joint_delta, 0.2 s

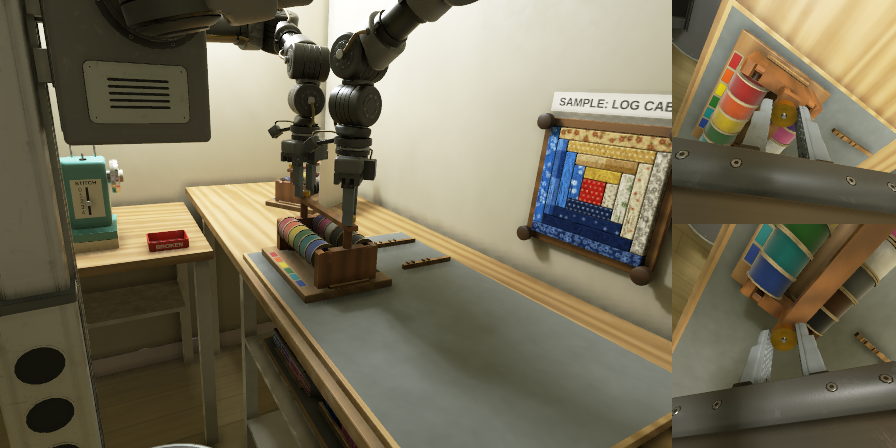R joints 104 13 -124 124 -57 -4 -123, 403 -130 973, 0 0 -100, 67 74 0, 27. L joints 96 11 -111 116 -69 -3 122, 418 89 973, 0 0 -100, 95 31 0, 27. Torso joints 825. Base. Camera -30 -771 1206, 51 81 -31, 85 -52 4

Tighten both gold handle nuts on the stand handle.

R488505519500479498796490 L507498490501512503207491 B500500500
